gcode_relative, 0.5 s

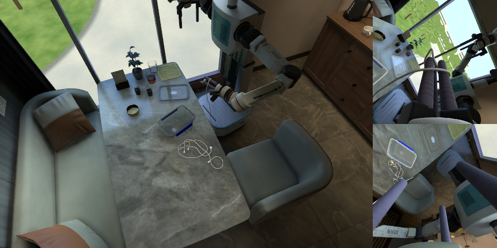R 427 37 1431, 0 0 -100, 0 -100 0, 116. L 536 415 1315, 24 -97 -6, -27 -12 96, 12. Camera 1035 1133 2218, -25 -49 -84, -86 51 -5

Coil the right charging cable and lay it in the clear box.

T1 G91 G1 X-0.3 Y0.2 Z0.0
T2 G91 G1 X2.8 Y2.3 Z1.6 A19.6 B4.6 C17.5 S8.6
